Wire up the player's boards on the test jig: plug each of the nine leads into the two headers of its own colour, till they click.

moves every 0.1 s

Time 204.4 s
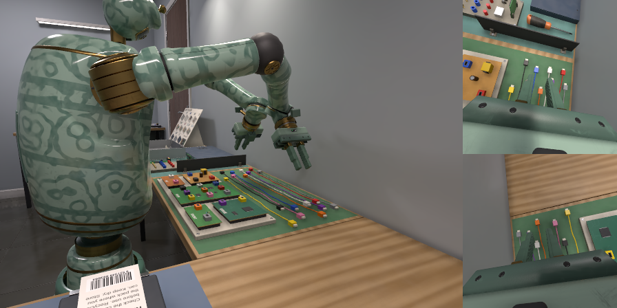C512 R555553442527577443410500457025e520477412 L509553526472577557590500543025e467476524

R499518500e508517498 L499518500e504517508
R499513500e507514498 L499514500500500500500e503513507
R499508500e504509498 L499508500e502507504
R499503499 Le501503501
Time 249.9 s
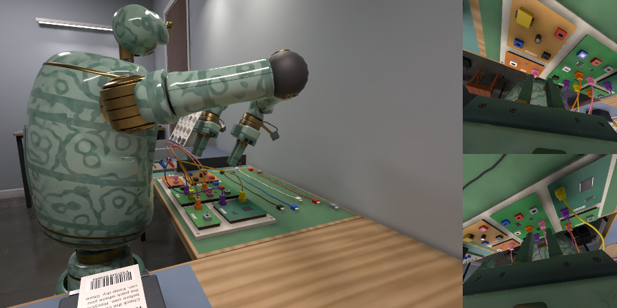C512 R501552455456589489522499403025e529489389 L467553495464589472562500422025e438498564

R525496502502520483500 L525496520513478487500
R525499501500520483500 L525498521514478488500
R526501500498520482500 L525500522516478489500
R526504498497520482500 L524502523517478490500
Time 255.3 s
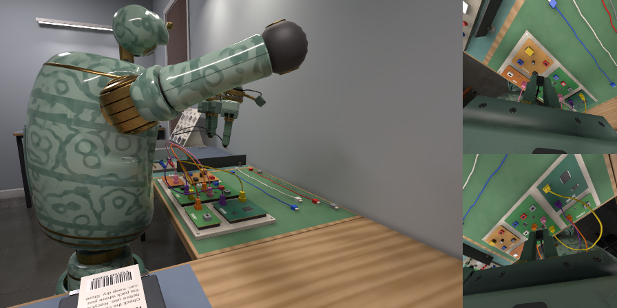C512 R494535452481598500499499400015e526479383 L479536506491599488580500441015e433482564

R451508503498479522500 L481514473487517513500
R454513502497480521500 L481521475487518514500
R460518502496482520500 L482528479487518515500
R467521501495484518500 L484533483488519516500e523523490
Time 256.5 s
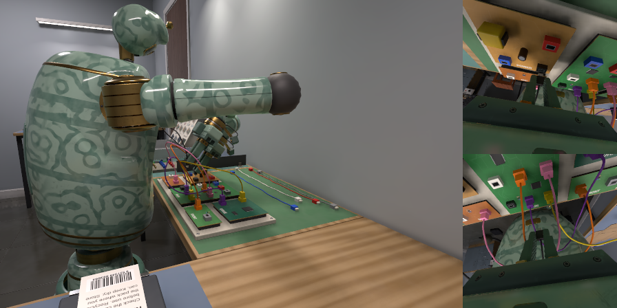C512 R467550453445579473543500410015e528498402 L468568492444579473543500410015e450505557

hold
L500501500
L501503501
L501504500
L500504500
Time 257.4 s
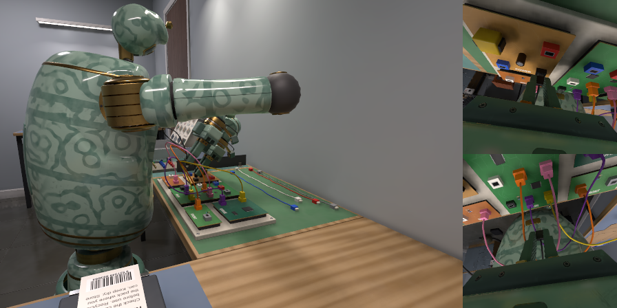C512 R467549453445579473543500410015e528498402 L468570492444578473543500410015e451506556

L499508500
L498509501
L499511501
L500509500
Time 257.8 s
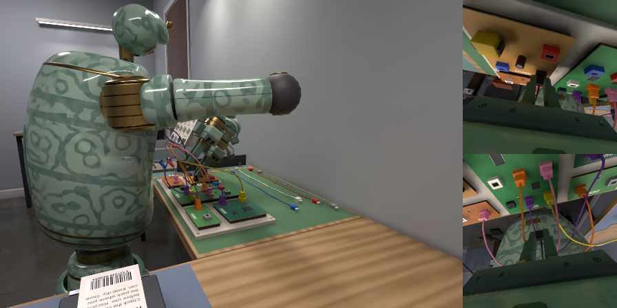C512 R467550452445579473543500410015e528499402 L468572492444578473543500410015e451507556

L500507500
L500505500
hold
hold
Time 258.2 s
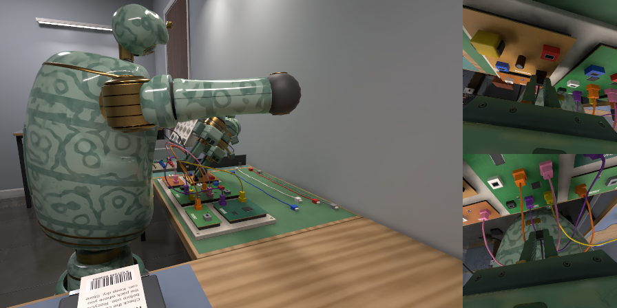C512 R467550453445579473543500410015e528498402 L468572492443578473543500410015e451507556

hold
L500505500501500499510
hold
L499503499500500499500
hold
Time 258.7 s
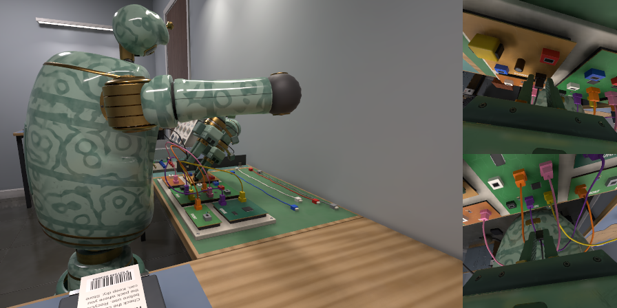C512 R468550453445579473543500410015e528498402 L468573492444578474543500410025e451507556

L501496500
L504492501
R498501503 L507483504
R495502508 L511472507
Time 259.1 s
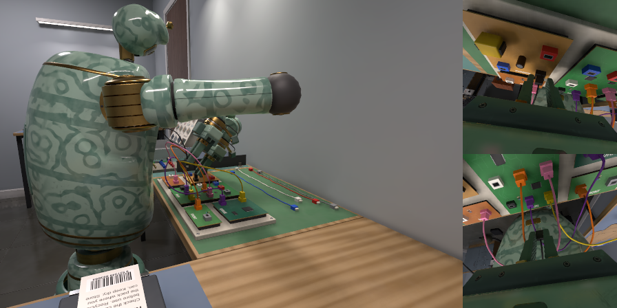C512 R467550453445579473543500410015e528499403 L470569493444579474543500410025e451505556

R491506517 L511464513
R488510526 L507461521
R486517528 L500465530
R488525524 L492472536
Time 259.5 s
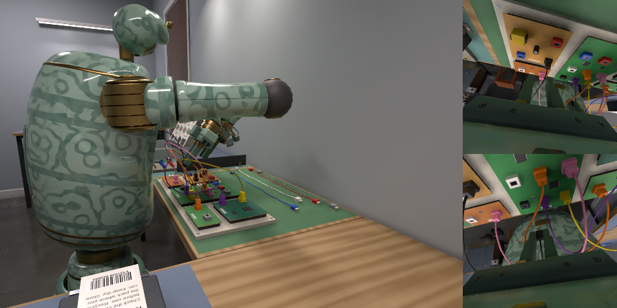C512 R462554462445579473544499410015e525502413 L473554502445579473543500410025e446495559

R492530516 L489480532
R496530508 L491488523
R499525502 L494494513
R500515499
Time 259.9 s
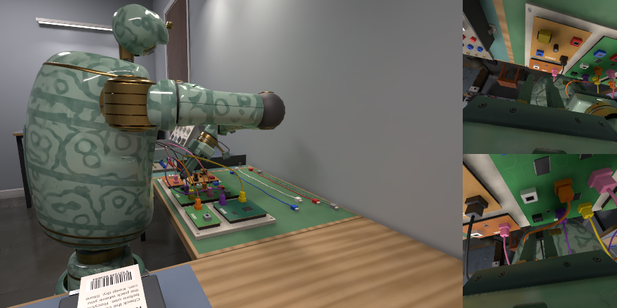C512 R460566467444579473543500410015e523509419 L469548512445579473543500410025e438490563

R500507499 L499499501
hold
hold
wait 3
R500502500
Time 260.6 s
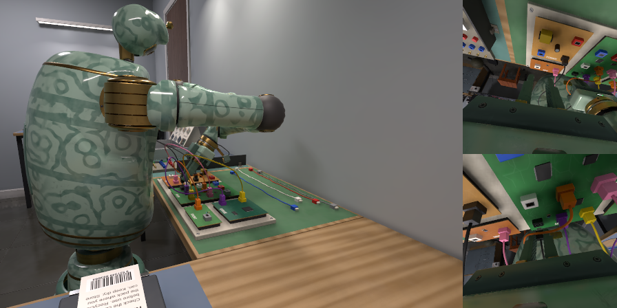C512 R460568467445579473543500410015e523510418 L469548512444579473543500410025e438490563

R501504500
R501504500
R500504500
R499506500
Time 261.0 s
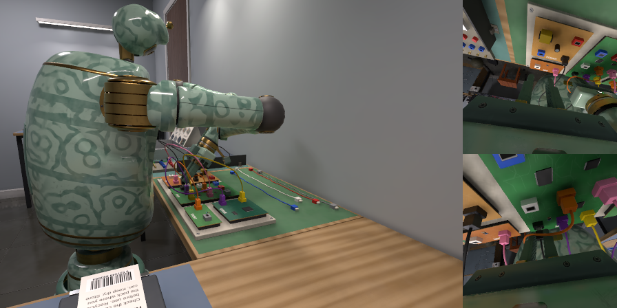C512 R461570467444579473543500410015e523511419 L469548512444579473543500410025e438490563

R500508500
R500508500
R500508500
R500508499
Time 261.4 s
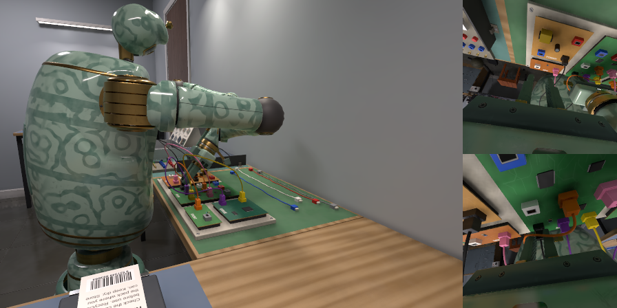C512 R461571467444578473543500410015e523512419 L469548512444579474543500410025e438490563

R499508498
R499510498
R500509499
R499508499
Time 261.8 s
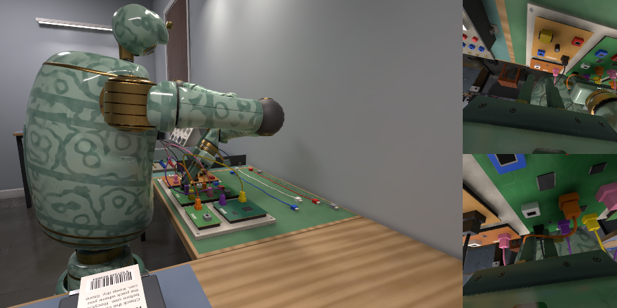C512 R461572467444578473543500410015e523512419 L469548512444579473543500410025e438490563

R499506500
hold
hold
R499508500
R499511500
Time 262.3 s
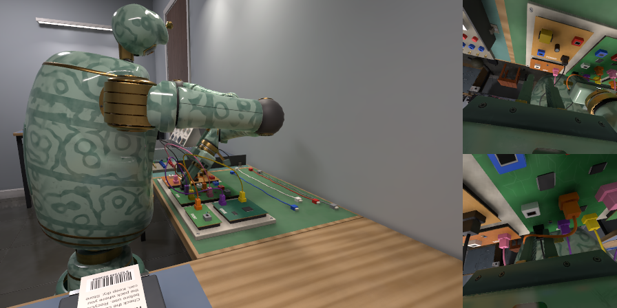C512 R461572467444578473543500410015e523512419 L469548512444579474543500410025e438490563

hold
hold
R499509500
R499507500
R499506500
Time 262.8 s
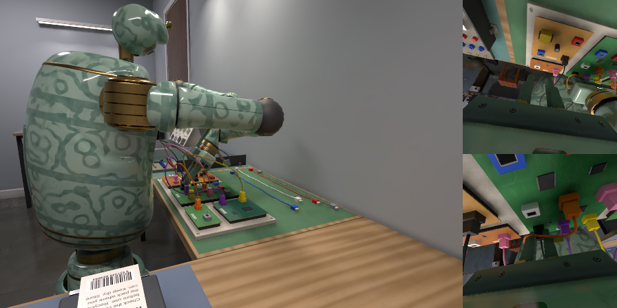C512 R461572467444578473543500410015e523512419 L469548512444579474543500410025e438490563

hold
hold
R499506500501500499510
hold
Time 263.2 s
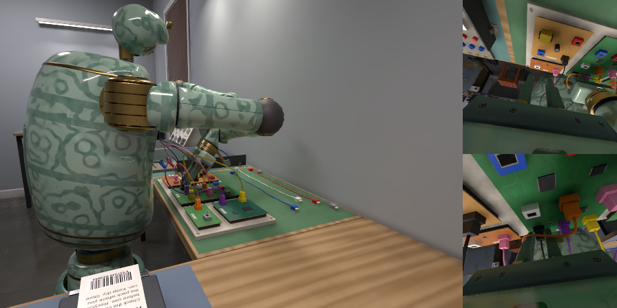C512 R461573467444578473544500410025e523512419 L469548512444579473543500410025e438490563

hold
hold
R501497500 L501499500501499499500
R503492502 L503499501501497498500
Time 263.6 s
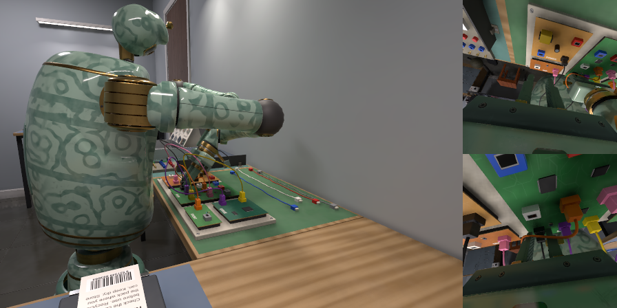C512 R461573467444579473543500410025e523513419 L469548513445579474544500410025e438490563

R508483503 L507498503502494496500
R514473505 L512498505504491494500
R521468505500502498500 L517498507506488491500
R528467505501505496500 L521499509507485489500
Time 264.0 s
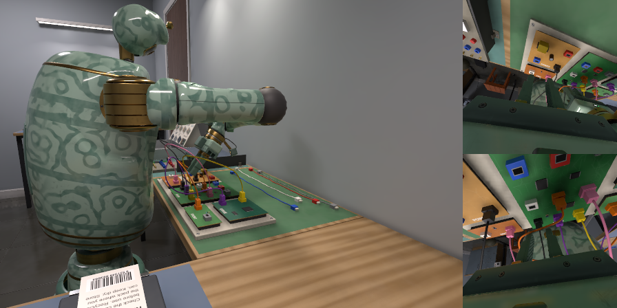C512 R468561469446580475541500409025e524506417 L475547515458586472557501418025e436490564

R534471505503509493500 L523500511508484488500
R538477505504514489500 L524502512510483488500
R540485504503517485500 L525503513511482488500
R541490503503519483500 L525503513511482488500
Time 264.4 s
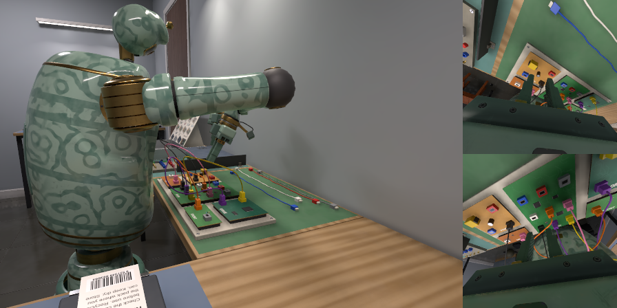C512 R485553472457590490521499402025e526495409 L486548521480595478576501435025e433489566

R542493503503520482500 L524504514512482489500
R543495502501521482500 L523505515513482491500
R544497500499521481500 L523506516514482492500
R545500500498521481500 L523507516515482492500e509494494
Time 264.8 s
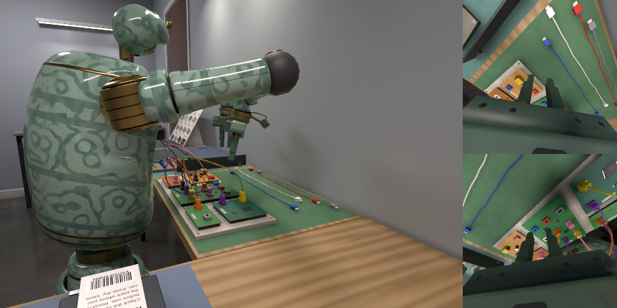C512 R501551473478598500494499400025e527487402 L494550527495600492589501455025e434489565

R545501499497521481500 L521508517515481493500e512494492
R545503497496521481500 L520509517515481494500
R544505496494521482500 L519511517516481495500
R543507495492521483500 L517513517517481496500
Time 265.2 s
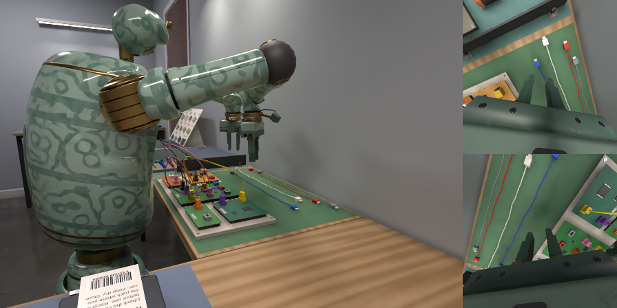C512 R520552472505600498463500407025e525482403 L503555534502599514598501482025e440487561

R542509494491521483500 L515514516517481498500
R541512493490521483500 L513515516516482499500
R539516491488521484500 L510516515516482500500
R536519490487521486500 L507517514516482501500
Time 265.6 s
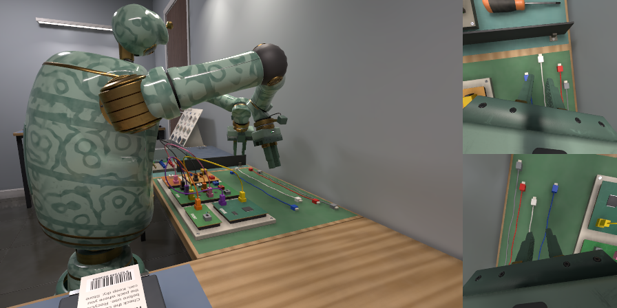C512 R540559469526593475432499426025e522482413 L509562542494591540599501513025e451488554

R531521490486521487500 L504518513515483502500
R525525489486520489500 L502519511514484503500
R519526490487517490500 L501519510513485503500
R513525490489514492500 L499518508511488502500
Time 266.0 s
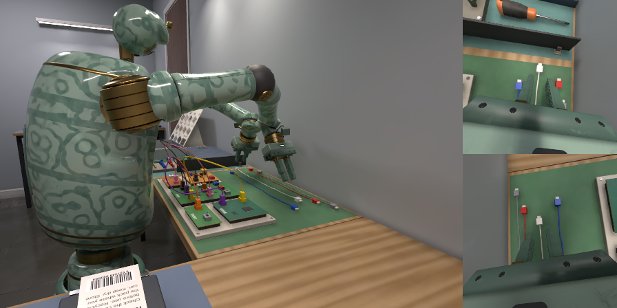C512 R551569465530582451415500448025e518491427 L510571547479581554593500536025e461494544

R507520493492510495500 L498514505508492502500
R503514496495505497500 L498509503504495502500
R501508497498502498500e500512503 L499505501502497501500
hold
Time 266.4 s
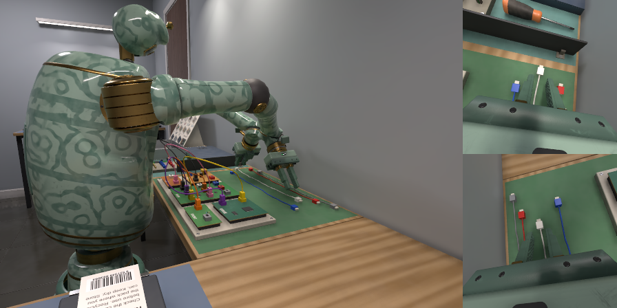C512 R553574463529577444411500455025e515499433 L510574549473577557590500543025e465498540

hold
R499499500500500500500
hold
R501503496496498498500 L498502504504500502500
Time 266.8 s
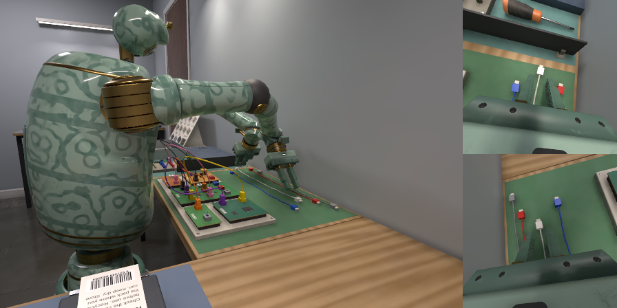C512 R553574463529577444411500455025e516499432 L510574549473577557590500543025e465498540

R504507489489494495500e498513504 L494507510511500505500
R505511486486494493500e497520505 L493510513514500506500
R506512488488496494500e496522506 L494511512512500505500
R504511491492499495500e496519504 L495511510508500503500
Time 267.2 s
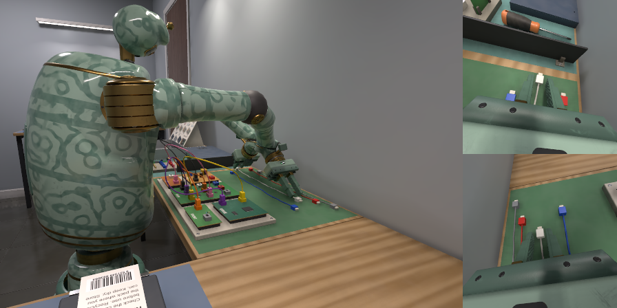C512 R555579458540563433414499448025e514506435 L507579554467563570590500543025e468502535

R502510494e498514500 L496510506504500502500
R501507496e500508499 L498506503
Re500503499 L499503500
R500502498500500500475 L500501500500500499475
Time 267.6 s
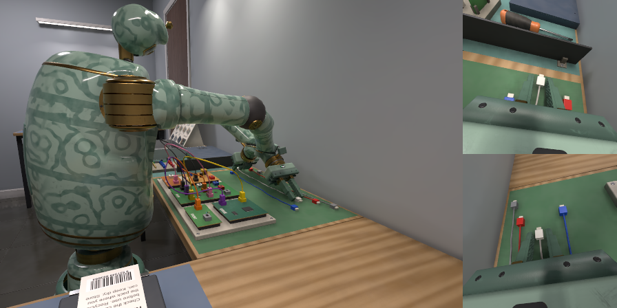C512 R555581457540562432414500449025e514510435 L506581555466562571590500543025e469505533

hold
L501501501
L501501501500500500500
hold
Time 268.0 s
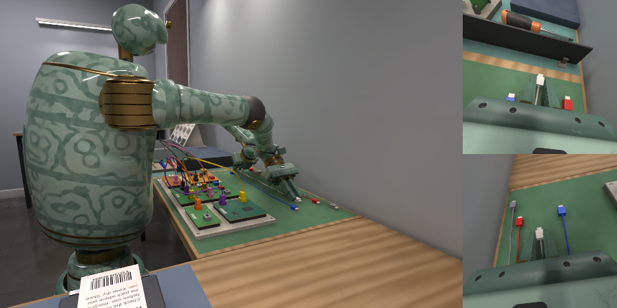C512 R555581456540561432414500449015e513510435 L506581555466561571590500543015e469505533

hold
R502495501503497502500 L501493499497503498500
R500485503506493504500 L502483498494507497500
R496468505510489507500 L500468494489511497500
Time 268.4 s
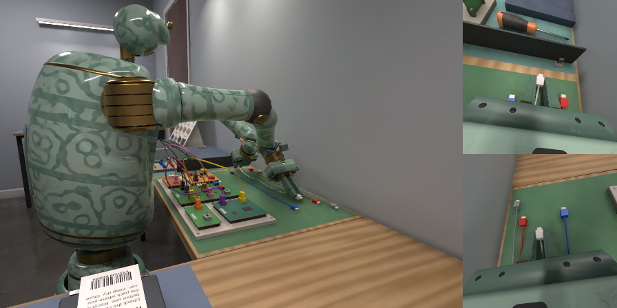C512 R556579457542565436417500445015e516506432 L507578555471565570592500538015e467501537

R491456507513485510500 L497457490485515496500
R486450509515482512500 L495451487482518496500
R481450511515481514500 L491450484480520497500
R475452512514480516500 L486452480479521498500
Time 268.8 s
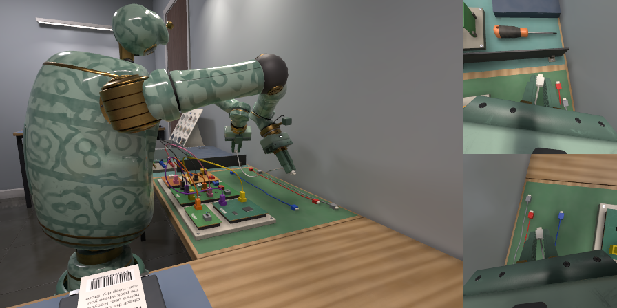C512 R549556462541585466436500423015e523487414 L505556548495584554600500510015e452483551

R470454513514479518500 L480454477478521500500
R463458513513479519500 L473458473478521502500
R456462513511479520500 L468463470478521504500
R450469513509479521500 L462470467478521506500
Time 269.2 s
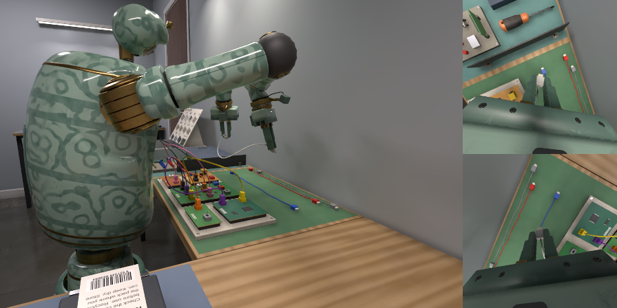C512 R532539467522597492463501407015e525478400 L493539536506597524598500478015e432476562

R447475512508480521500 L458476466478522508500
R444483511506480522500 L454483464479522509500
R442490511504480522500 L451491463480521511500
R441499510503480522500 L449499464481521513500e483509508
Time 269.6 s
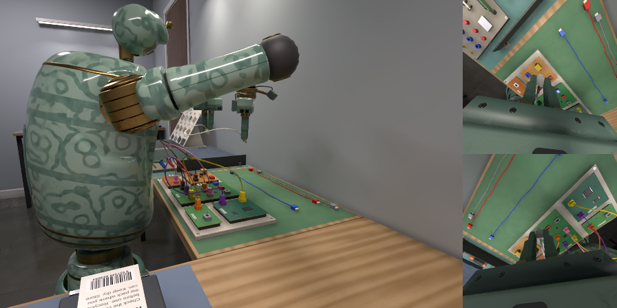C512 R509533471493600502491501400015e525480398 L474533521496600495586500449015e419478567

R441506509502480522500 L449506466481522514500e487513508
R443514507500480523500 L450514468482521515500e493516507
R446521506498480523500 L452522470484521516500
R453531504497480522500 L457531474486521517500
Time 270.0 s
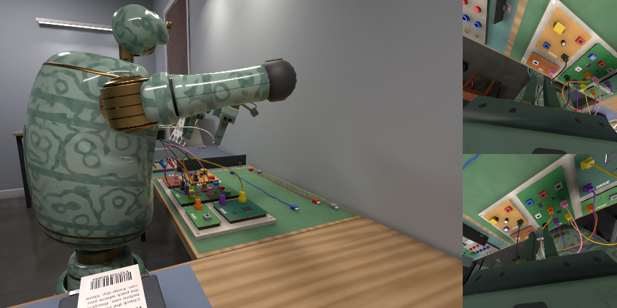C512 R486540473462592494520501402015e527491406 L454540508472593476565501424015e416484570

R461538502496481521500 L463538478487521518500
R471545501496483518500 L472546484489518516500
R480549500496487514500 L481549490492514513500
R488544499497492508500 L489544495495508508500
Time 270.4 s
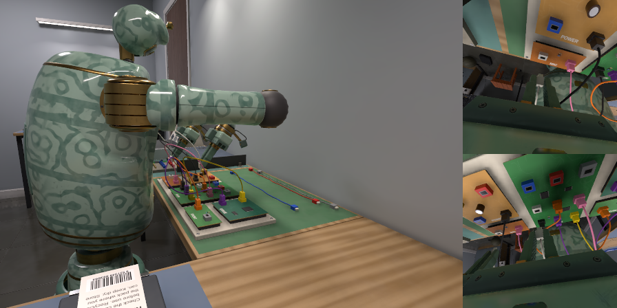C512 R475559474444580477541502409015e525507416 L443560501446580473545500411015e426495570

R495535499499496504500 L495535498498504503500e512516497
R498522499 L497522499
R499511499 L499511500
R500503500 L500504500500500500500
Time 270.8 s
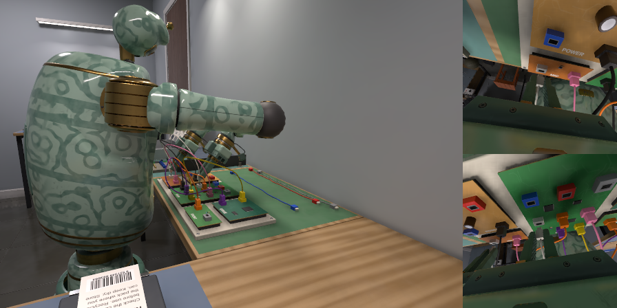C512 R474568473443578476543503410015e523514418 L442568501445579473543500410015e430500569

hold
R500500500
hold
hold
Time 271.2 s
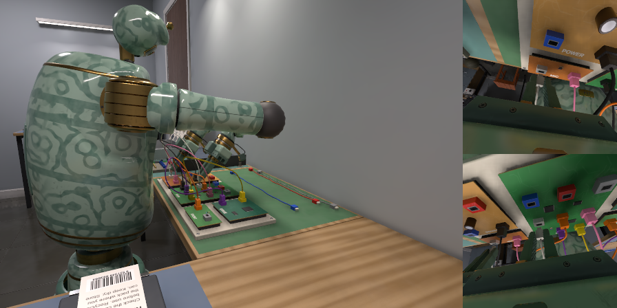C512 R474568473443579476543503410015e523514418 L443568501445579473543500410015e430501569

hold
hold
hold
hold
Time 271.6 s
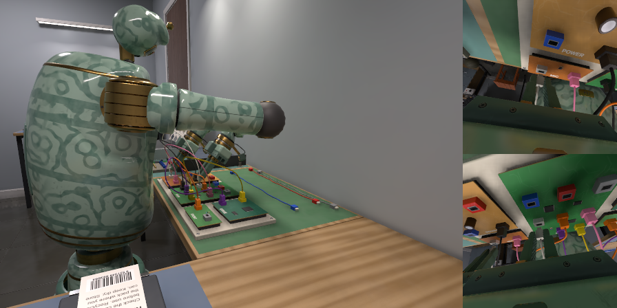C512 R474568473443579476543503410015e523514418 L443568501445579473543500410015e430501569

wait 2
R500501499 L500501500
R500503499500499499500 L500502500
R500504499 L500503500500501501500
R500504499 L500504499
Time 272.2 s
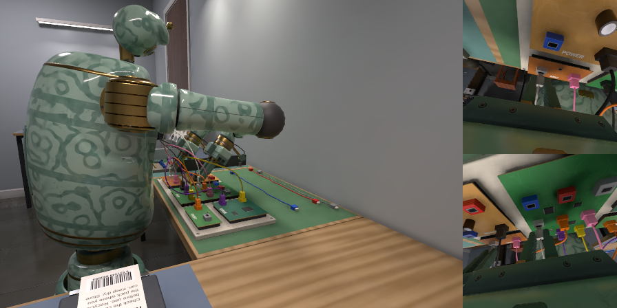C512 R474569473444579475544503410015e523514418 L443569501444579473543500410015e430501568

R500506499 L500506499
R500508500 L500508500
R500508501 L501507500
R500508501 L501507500
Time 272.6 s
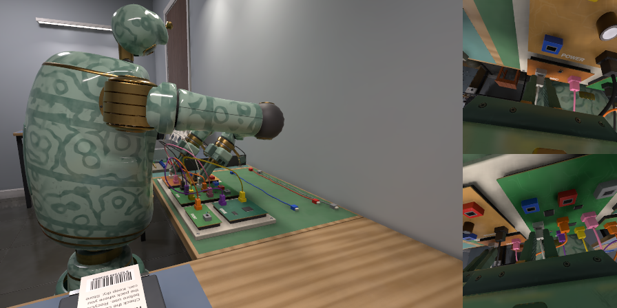C512 R474570473443578475544503410015e523515418 L443571501443578474542500409015e431502568

R500509499 L499508501
R499510498 L498509501
R499512498 L499511501
R499514499 L500509500501500499500
